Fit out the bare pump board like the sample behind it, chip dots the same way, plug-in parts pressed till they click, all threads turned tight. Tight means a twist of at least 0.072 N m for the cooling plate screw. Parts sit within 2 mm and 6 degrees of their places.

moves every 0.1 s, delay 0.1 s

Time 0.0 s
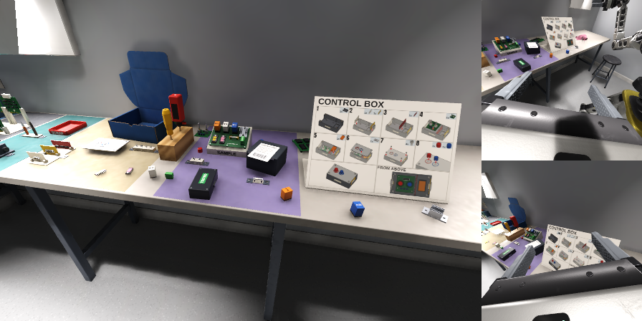C532 R614514346467517593592483536110e615567264 L423545285582530550550508414110e383574202 E488532

hold
R500497500 L500497500
R500490500e500490500 L500490500e500490500
R500482500e499482500 L500482500e501482500
R500479500e499479500 L500479500e501478499
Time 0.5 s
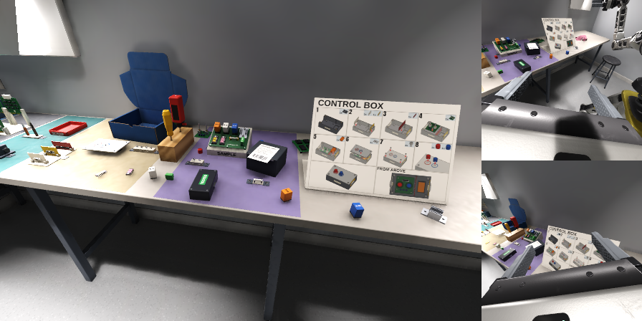C532 R614513346467517593592483536110e615568264 L423545285582530550550508414110e382575202 E488532

R500482500e499481500 L500482500e501481499
R500488500e500487500 L500487500e500487499
hold
hold
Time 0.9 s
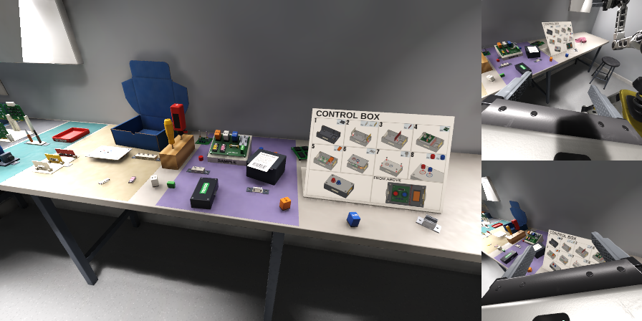C532 R614514346467517593592483536110e615567264 L423545285582530550550508414110e383574202 E488532

L500500500
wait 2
E505501
E523503
E553507
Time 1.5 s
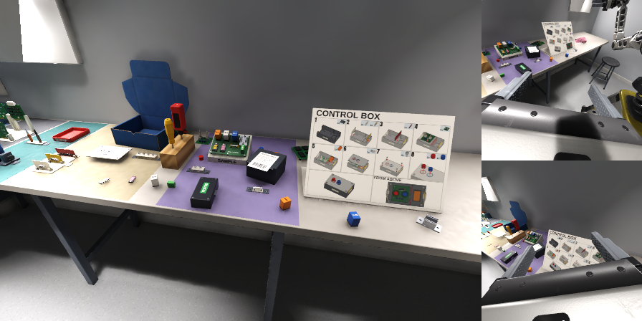C532 R615514345468517593592483535110e616567263 L424545286582530549549508413110e382574203 E489532

E588512
E617517
E635519
E641520
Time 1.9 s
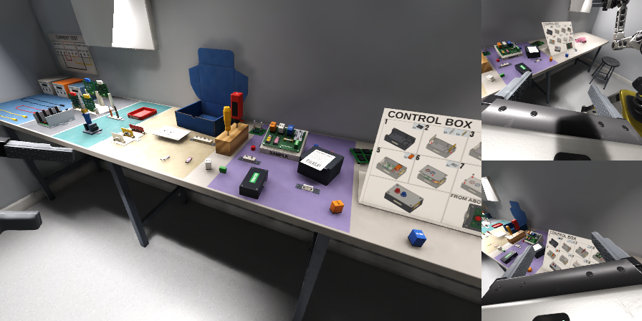C535 R651512293505517598599483498110e621566217 L452544310594530515513508401110e383573249 E510535

E633519
E612516
E579511
E544506
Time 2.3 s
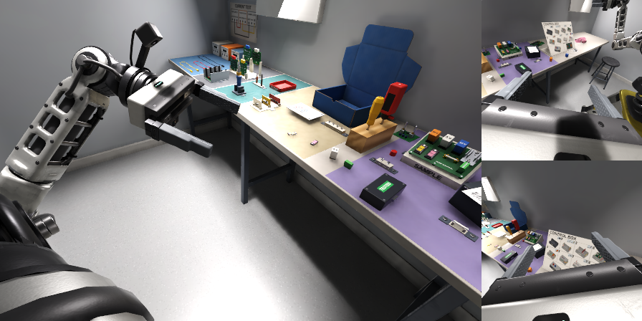C540 R664510204556517581583483446110e599564155 L504542323588530463459508409110e413571307 E542539

hold
hold
hold
hold
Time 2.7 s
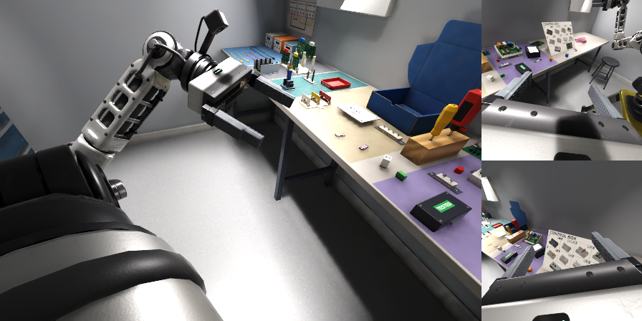C541 R661510187564517575577483438110e591564145 L514541322584530454449508414110e422570316 E548540

hold
hold
R501496504499501502500 L500503502500499502500
R503492510498502504500 L499509506499498506500
R504488523497504509500 L495521516499495514500
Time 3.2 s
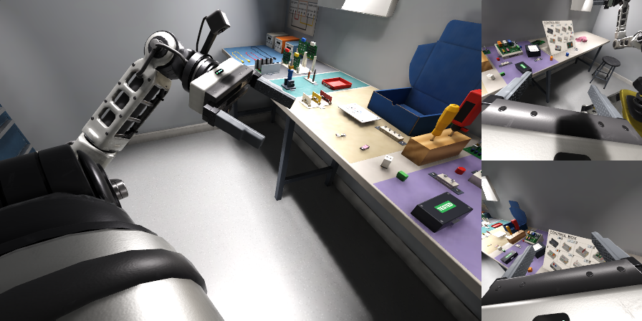C541 R662508190565522573576486437110e592560144 L513544324582535455451504413110e421569317 E548540

R504485533495507514500 L492532526498492522500
R499486536493510517500 L487540535498489528500
R492492533493512519500 L483542541499485530500
R483506527493514519500 L479540545500483530500
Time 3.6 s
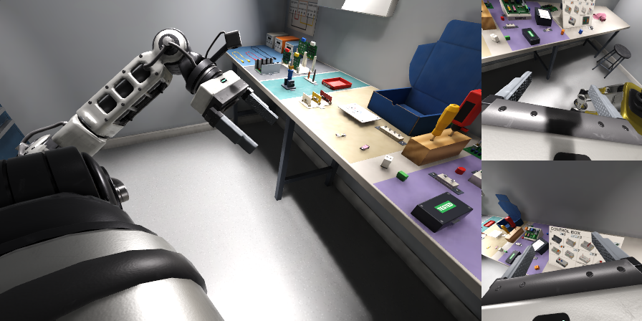C541 R661503203566543562569496428110e592534135 L508559338571562466467487407110e416558320 E548540

R474518521492515517500 L475537547502481530460
R465525514492516516500 L472532549504479529460
R458525507493517515500 L470527550505478527460
R452521501493517513500 L468521551506477525472
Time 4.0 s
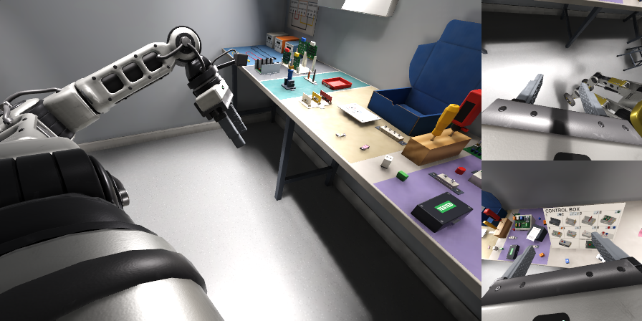C541 R647512209566565539550502413110e588518133 L496574359545588487503484401055e415543324 E548540

R452517498493515511500 L468516549508477522500
R465511497496510507500 L474510539508482517500
R481506497498506504500 L481506527506487511500
R492502498 L491505515503493506500
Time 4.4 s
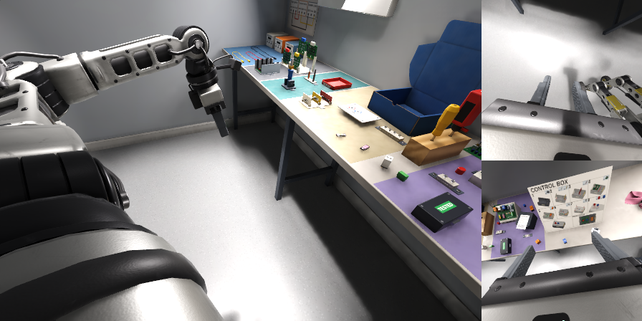C541 R632518208563574523535500406110e585510132 L485579376522597506533498406042e417532327 E548540

L497506505
L500504501
L501502499501500500500
hold
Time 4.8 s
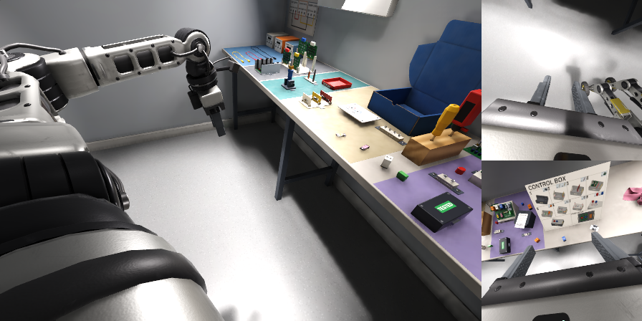C541 R631518208563574523534500406110e585510132 L484580377519598507535500406042e418531328 E548540

L500500500
hold
hold
B501500498
B504500493
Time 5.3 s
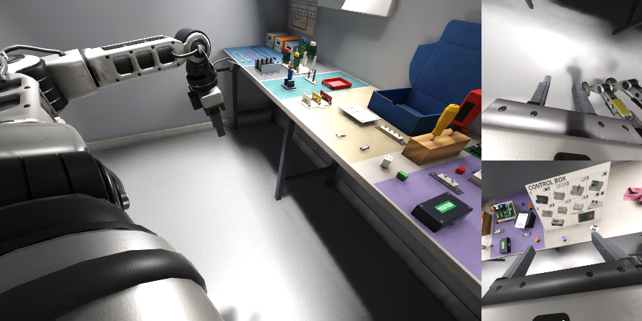C541 R631518208563574523534500406110e585510133 L484580377519598508535500406042e418531328 E548540

B509500484
B514500476
R501501500 L502500500 B518499468
B523499460
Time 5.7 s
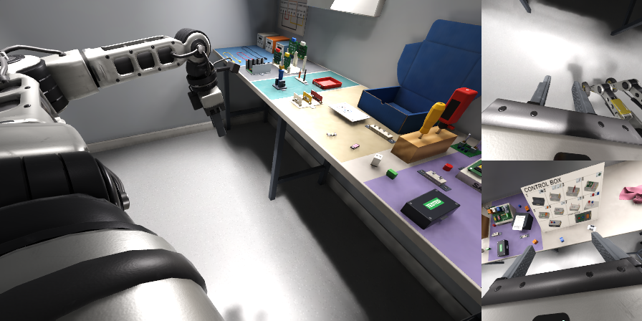C541 R631518208563574523534500406110e585510132 L484580377519598508535500406042e418531328 E548540

R501500499 B527499452
B530499446
L501500501 B533498440
R500501499 B537498435
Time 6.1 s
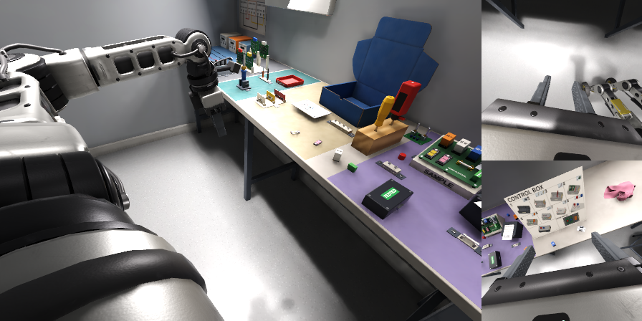C541 R631518208563574523534500406110e585510132 L485580377519598508535500406042e418530328 E548540

R501501499 L501500500 B540497430
B542497426
R500500499 B543497422
B544497420
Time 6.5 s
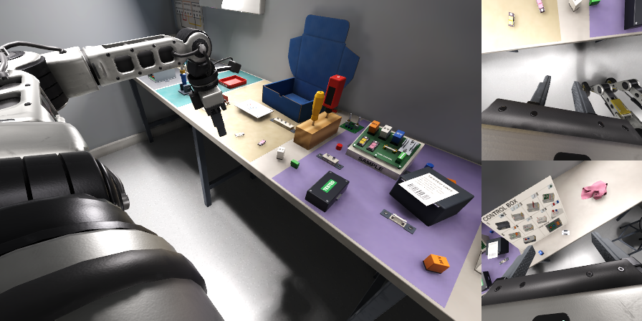C541 R631518208563574523534500406110e585511132 L485580377519598507535500406042e418530328 E548540

L501500500 B546496418
B547496418
B546497418
B545497419
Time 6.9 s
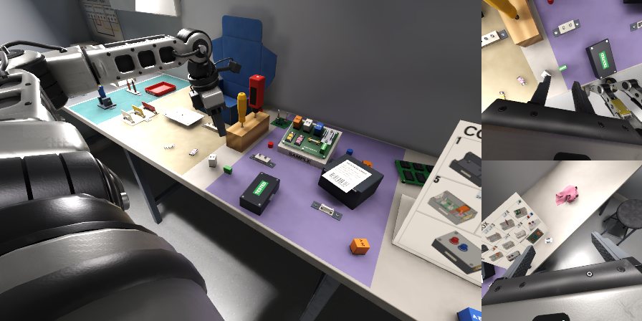C541 R631518208563574523534500406110e584511131 L485581377519598507535500406042e423530332 E548540

B544496420
B543496423
B541497426
B539498431
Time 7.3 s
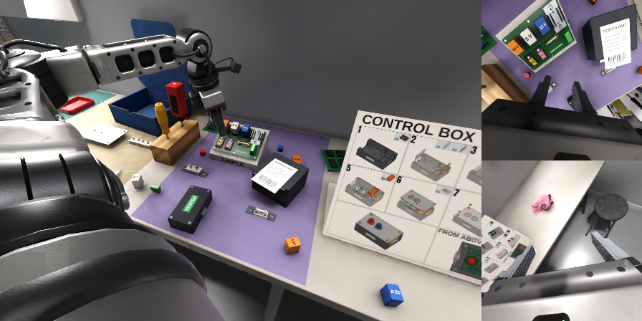C541 R631518208563574523534500406110e584511131 L485580377519598507535500406042e423530331 E548540

B536498436
R500500500 B533498441
L499499499 B529499447
B525499455
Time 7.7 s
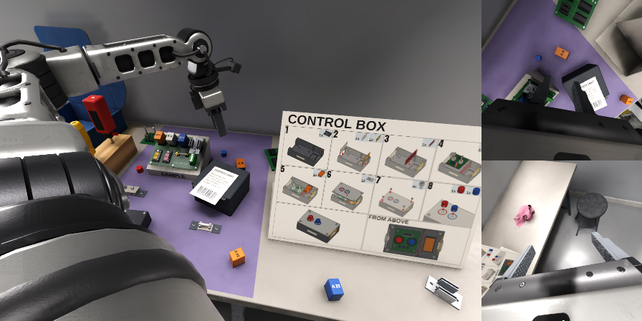C541 R631518208563574523534500406110e585511131 L485580377519598507535500406042e421530330 E548540

B521499462
R500500500 B517500470
B513500477
R499499501 L498500500 B508500486
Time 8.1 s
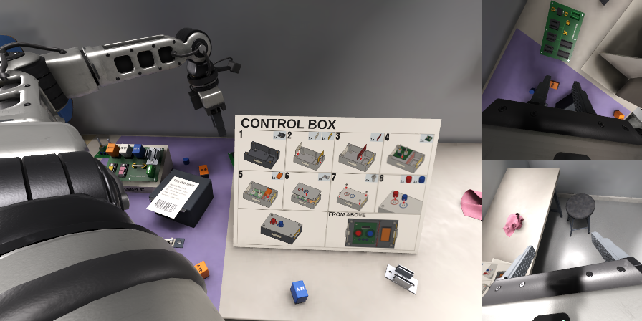C541 R631518208563574523534500406110e585511132 L484580377519598508535500406042e418530328 E548540

R499499501 L498500500 B503500494
hold
hold
hold
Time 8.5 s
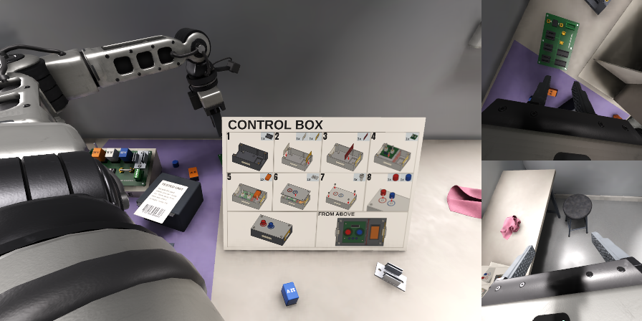C541 R631518208563574523534500406110e585510132 L484580377519598508535500406042e418531328 E548540

hold
hold
L499501501
L498501502500499500500
L497502503
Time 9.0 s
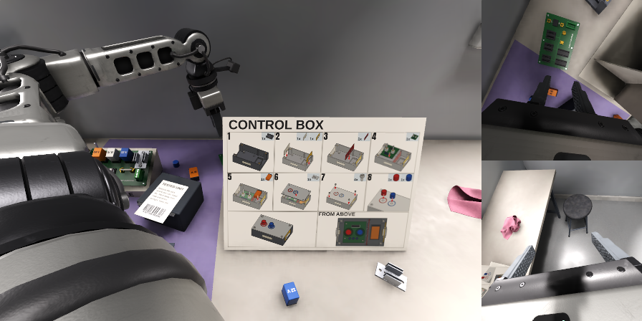C541 R631518208563574523534500406110e585510132 L484581378519598508536500407042e418532328 E548540

L496503504500499500500
L496505505500498499500
Re500500500 L496506506e500509500
L496507506500499500500e501510500
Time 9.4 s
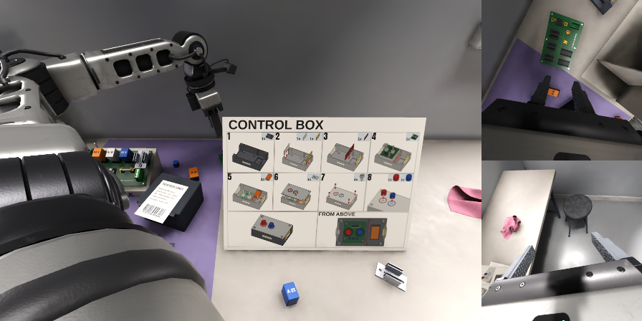C541 R631518208563574523534500406110e585510132 L482583380520598508538500407042e417534327 E548540

L498507507500499499500e502509501
L499508506e504511502
L501508507499499500500e505509503
L503508507e507509504
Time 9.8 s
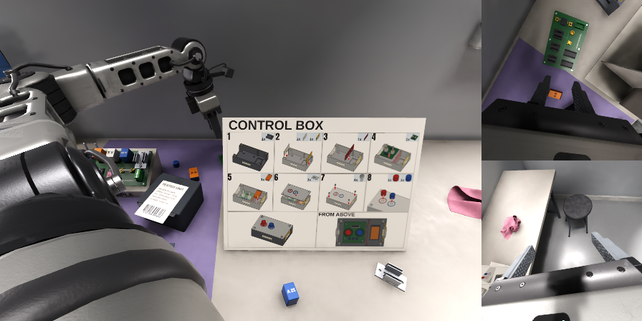C540 R631518208563574523534500406110e585510132 L482586383520598507539499408042e419538328 E548540

L504507507500500500500e507509504
L506507506e507506504
L507506506501501500500e508505505
L509504506501502500500e508503505
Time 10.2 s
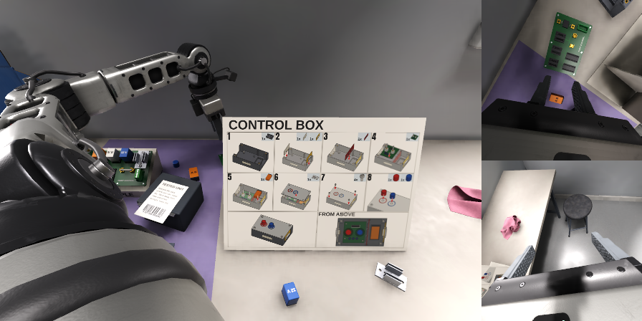C541 R631518208563574523534500406110e585510132 L484589386520598508538499407042e422541330 E548540

L509504505501502501500e509504505
L508502505501502501500e509504505
L507501505501502501500e508501505
L506500504501502501500e506499504
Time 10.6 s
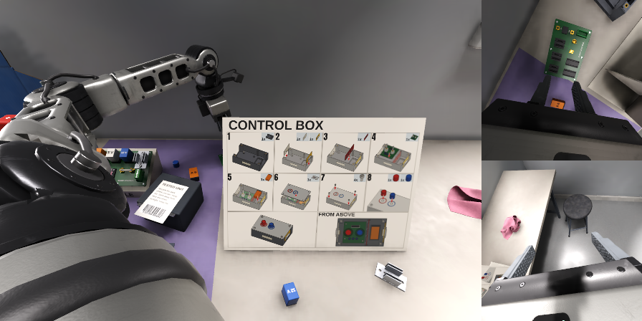C541 R631518208563574523534500406110e585510132 L488590388519598508535501406042e426542332 E548540

L505499503e505499503
L503500502501501500500
L502500501
hold
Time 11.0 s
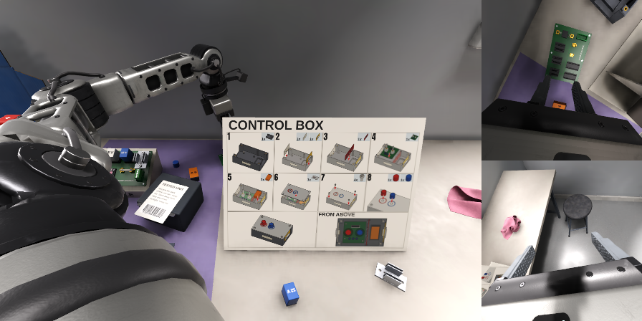C541 R631518208563574523534500406110e585510132 L489590389519598509533502406042e427542333 E548540

hold
L502505505
L504511510499500500500
L507521514498500500500
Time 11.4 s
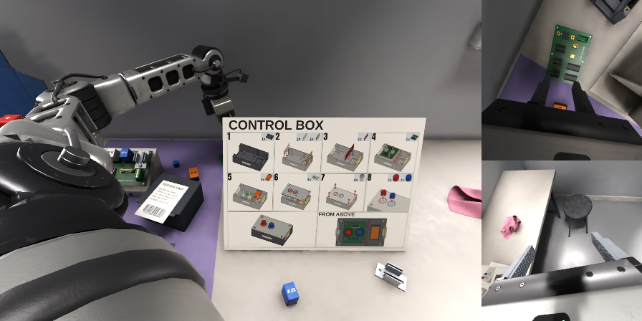C541 R631518208563574523534500406110e585510132 L490592391519598508534502406042e430544334 E548540

L507527515498501500500
L504523509
L501514503
L500506500
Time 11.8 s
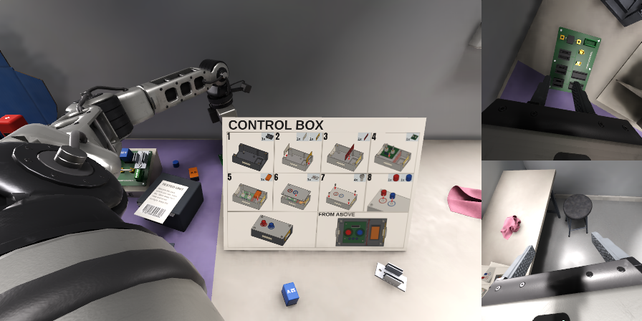C541 R631518208563574523534500406110e585510132 L492602395519598506533500405042e436549336 E548540

L500502500
hold
hold
L502506501
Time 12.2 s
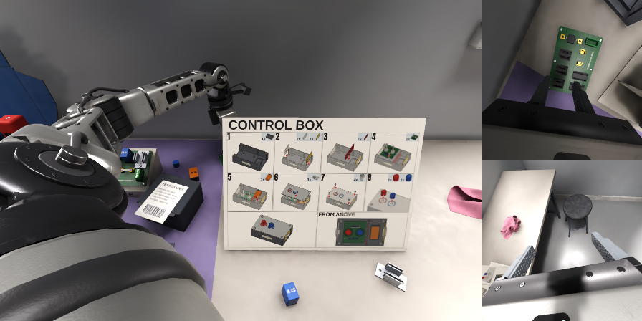C541 R631518208563574523534500406110e585510132 L492602395519598507533500405042e436550336 E548540

L504513502
L507521503
L508525504
L507524503
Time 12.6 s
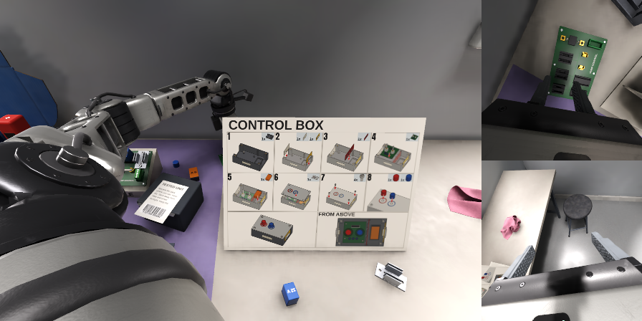C541 R631518208563574523534500406110e585510132 L495610396519598506533500405042e440553336 E548540

L505520502
L502515501
L501511500
L500506500
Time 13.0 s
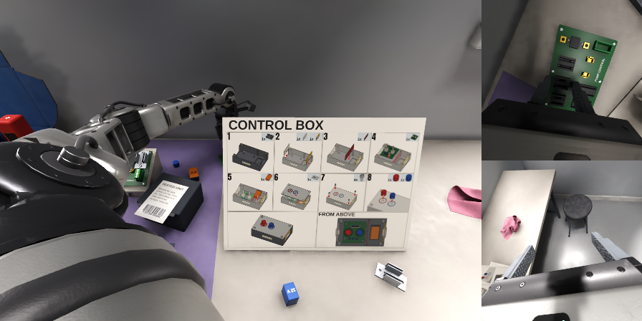C541 R631518208563574523534500406110e585510132 L496617397519598506533500405042e442556336 E548540

hold
hold
hold
L500499500500500500460
L500499500500500500460
